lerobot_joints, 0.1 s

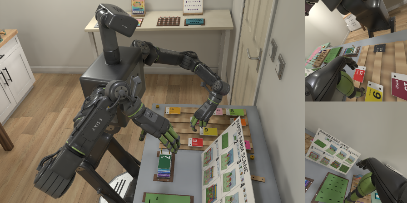R joints 120 86 -70 137 100 -100 51, 302 -308 420, 0 0 -100, 100 0 0, 96, tips 15 -12 123, 21 106 124, 4 106 125, -13 107 122, -28 104 102. L joints 55 42 -68 97 102 -84 -81, 374 130 94, -1 -1 -100, 62 78 -1, 66, tips 15 -7 124, 24 -87 125, 7 -87 125, -10 -41 65, -22 -39 59. Torso joints 473. Base. Camera 506 -874 1069, -27 73 -63, 95 30 -7
{"right_j1.pos": 120.0, "right_j2.pos": 86.3, "right_j3.pos": -69.5, "right_j4.pos": 136.8, "right_j5.pos": 99.7, "right_j6.pos": -99.5, "right_j7.pos": 51.2, "right_grip.pos": 100, "right_thumb_x.pos": 15.0, "right_thumb_y.pos": -12.0, "right_thumb_z.pos": 123.1, "right_index_x.pos": 21.1, "right_index_y.pos": 105.6, "right_index_z.pos": 124.2, "right_middle_x.pos": 4.0, "right_middle_y.pos": 106.3, "right_middle_z.pos": 125.3, "right_ring_x.pos": -12.5, "right_ring_y.pos": 106.7, "right_ring_z.pos": 121.6, "right_little_x.pos": -28.1, "right_little_y.pos": 104.4, "right_little_z.pos": 102.2, "left_j1.pos": 55.0, "left_j2.pos": 41.7, "left_j3.pos": -67.6, "left_j4.pos": 96.8, "left_j5.pos": 101.6, "left_j6.pos": -83.7, "left_j7.pos": -80.6, "left_grip.pos": 68, "left_thumb_x.pos": 15.1, "left_thumb_y.pos": -6.7, "left_thumb_z.pos": 124.2, "left_index_x.pos": 23.8, "left_index_y.pos": -87.1, "left_index_z.pos": 124.9, "left_middle_x.pos": 6.6, "left_middle_y.pos": -87.4, "left_middle_z.pos": 124.9, "left_ring_x.pos": -10.1, "left_ring_y.pos": -40.7, "left_ring_z.pos": 65.4, "left_little_x.pos": -21.6, "left_little_y.pos": -39.4, "left_little_z.pos": 59.3, "t1.pos": 473.1, "forward.pos": 0.0, "left.pos": 0.0, "turn_left.pos": 0.0}

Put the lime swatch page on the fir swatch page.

{"right_j1.pos": 120.0, "right_j2.pos": 86.3, "right_j3.pos": -69.5, "right_j4.pos": 136.9, "right_j5.pos": 99.6, "right_j6.pos": -99.5, "right_j7.pos": 51.2, "right_grip.pos": 100, "right_thumb_x.pos": 14.9, "right_thumb_y.pos": -12.0, "right_thumb_z.pos": 123.1, "right_index_x.pos": 21.1, "right_index_y.pos": 105.6, "right_index_z.pos": 124.3, "right_middle_x.pos": 3.9, "right_middle_y.pos": 106.3, "right_middle_z.pos": 125.3, "right_ring_x.pos": -12.6, "right_ring_y.pos": 106.7, "right_ring_z.pos": 121.6, "right_little_x.pos": -28.2, "right_little_y.pos": 104.3, "right_little_z.pos": 102.2, "left_j1.pos": 54.5, "left_j2.pos": 46.8, "left_j3.pos": -64.5, "left_j4.pos": 90.9, "left_j5.pos": 103.7, "left_j6.pos": -82.3, "left_j7.pos": -82.0, "left_grip.pos": 68, "left_thumb_x.pos": 14.8, "left_thumb_y.pos": -6.4, "left_thumb_z.pos": 124.2, "left_index_x.pos": 23.8, "left_index_y.pos": -87.7, "left_index_z.pos": 124.9, "left_middle_x.pos": 6.5, "left_middle_y.pos": -87.2, "left_middle_z.pos": 124.9, "left_ring_x.pos": -10.2, "left_ring_y.pos": -40.8, "left_ring_z.pos": 64.7, "left_little_x.pos": -20.7, "left_little_y.pos": -39.3, "left_little_z.pos": 58.9, "t1.pos": 473.4, "forward.pos": 0.0, "left.pos": 0.1, "turn_left.pos": 0.0}
